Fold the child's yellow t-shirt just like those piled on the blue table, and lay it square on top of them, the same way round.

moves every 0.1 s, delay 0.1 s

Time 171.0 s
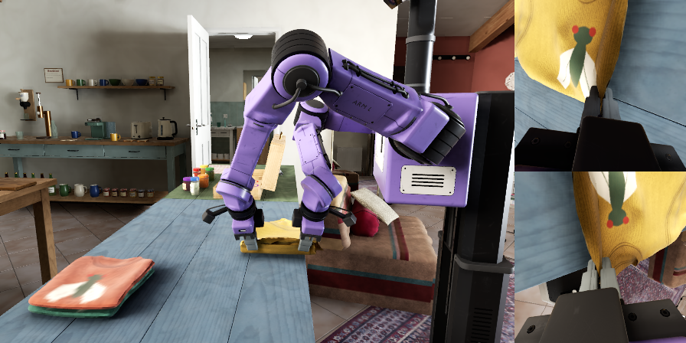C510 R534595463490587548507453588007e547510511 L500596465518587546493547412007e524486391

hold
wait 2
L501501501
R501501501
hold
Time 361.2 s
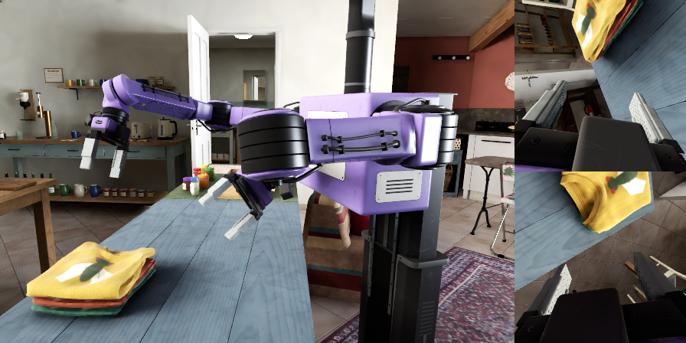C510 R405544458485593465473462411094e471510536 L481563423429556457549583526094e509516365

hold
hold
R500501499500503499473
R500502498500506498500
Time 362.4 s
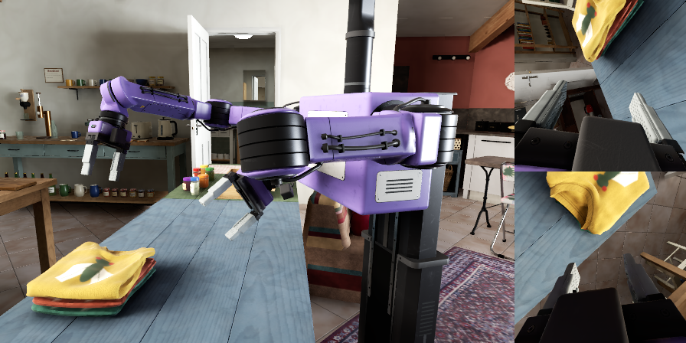C510 R405547455485594469448465422067e471509533 L481563423429556457549583526094e509515365

R502508493499519494500
R502509492499520494500
R502510492499521493500
R502510491499521493500
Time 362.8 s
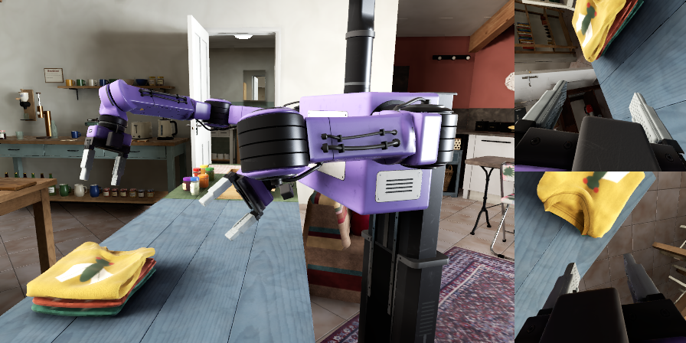C510 R406550453485594471431469435067e470508531 L481563423429556457549583526094e509515365

R502511491499522493500
R502511490499523493500e498502490
R502512490499523492500
R502513490499523492500
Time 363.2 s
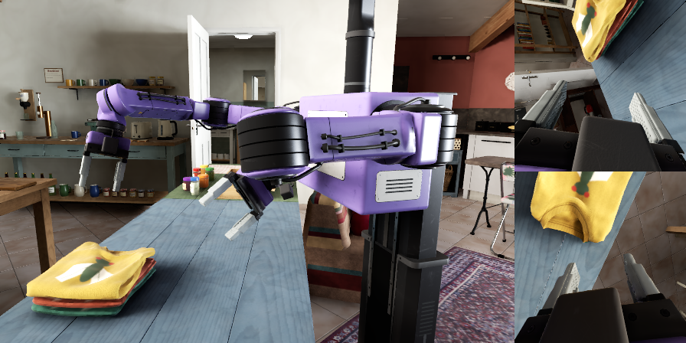C510 R406553450485595473416474453067e470507528 L481563423429556457549583526094e509515365

R502513489499524492500
R503513489499524492500
R503513489499524493500
R503513488499523493500
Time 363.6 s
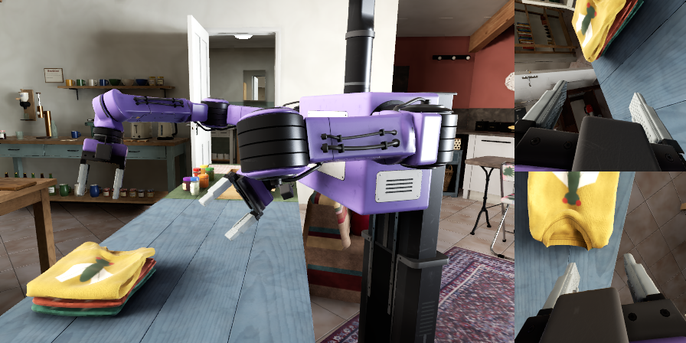C510 R407557447487596476405481476067e469507524 L481563423429556457549583526094e509515365

R503514487500522494500
R503514485500521494500
R503514484500520495500e498503482
R503514483500520495500e499505482
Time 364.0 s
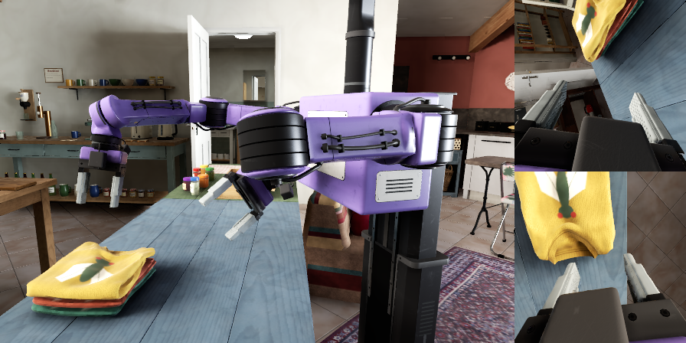C510 R408561443488597479401488499067e468507520 L481563423429556457549583526094e509515365

R504514483500519496500
R504514482501519496500
R503514483501518496500
R503515484501518496500
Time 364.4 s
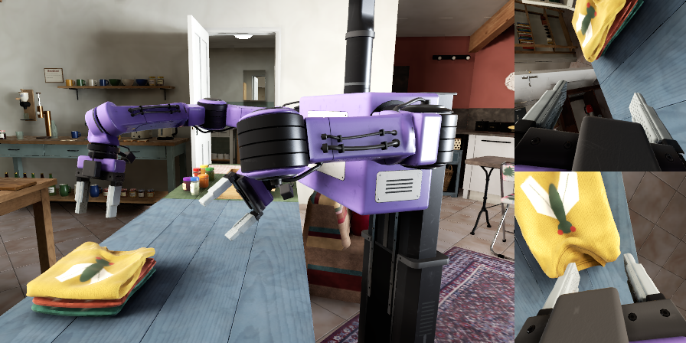C510 R409566438489598481402493519067e468508514 L481563423429556457549583526094e509516365

R503516486500518496500
R503517489500517496500
R502518492500517496500
R502518494500515496500
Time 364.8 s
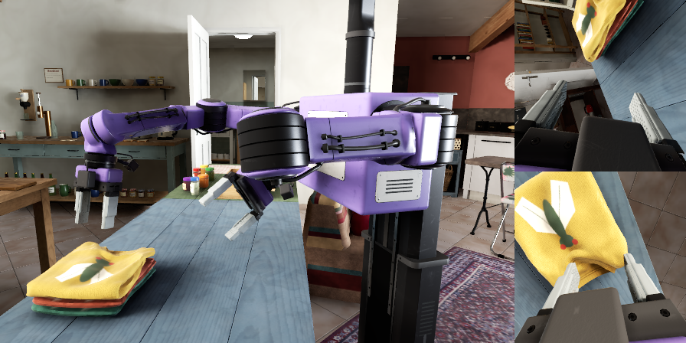C510 R410571433490598484407497537067e468509508 L481563423429556457549583526094e509515365

R501520496500513497500
R501521498500509498500
R500524499
R500526500e500514498
